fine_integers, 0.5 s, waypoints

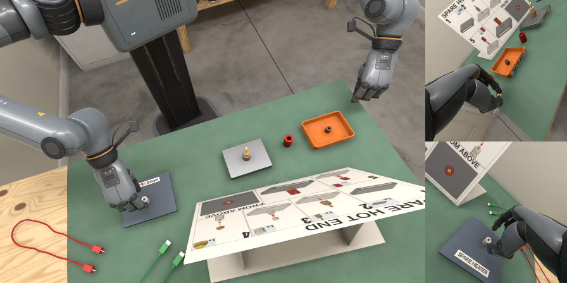R 518 -279 64, 5 -1 -100, 98 -17 5, 19, tips 16 22 124, 26 71 125, 6 44 75, -13 40 67. L 583 397 41, 3 -4 -100, -72 69 -5, 1, tips 17 -33 123, 24 -57 125, 6 -45 65, -14 -43 58. Base. Camera 782 -133 653, -45 14 -88, 50 86 -11
51839,-27887,6370,23729,19905,452,1896,1621,2172,12351,2567,7065,12491,560,4372,7473,-1310,4015,6654,58272,39725,4125,-12311,28793,-766,111,1707,-3348,12333,2442,-5738,12468,560,-4480,6513,-1353,-4283,5774,0,0,0

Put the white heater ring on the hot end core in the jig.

51773,-27926,3735,23729,19907,453,1067,1699,2783,12351,2498,6362,12495,560,4381,7465,-1323,4002,6626,58272,39751,4114,-12311,28794,-767,0,1806,-3981,12139,2350,-5122,12263,560,-4478,6478,-1355,-4278,5737,4,-1,2
